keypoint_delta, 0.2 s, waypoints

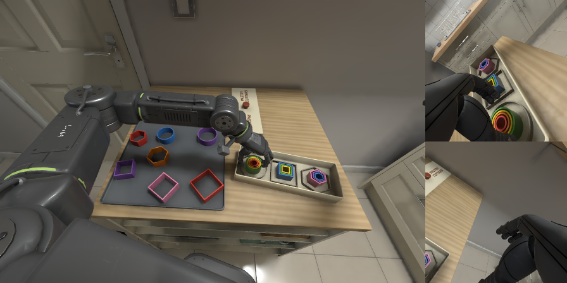R 409 208 223, 0 100 0, 32 0 95, 81, tips 13 -10 103, 18 89 104, 3 90 105, -11 90 102, -24 88 86. L 123 448 286, 0 100 2, -99 0 15, 56, tips 12 -5 104, 20 -73 105, 5 -73 105, -8 -34 55, -18 -33 50. Base. Head 18 51. Camera 529, 0 77 63, 100 0 0

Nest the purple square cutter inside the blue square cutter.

R500500500501500500501500500 L377495502498500497498502500t500500500i500500500m500500500r500500500l500500500 B500500500 E498499
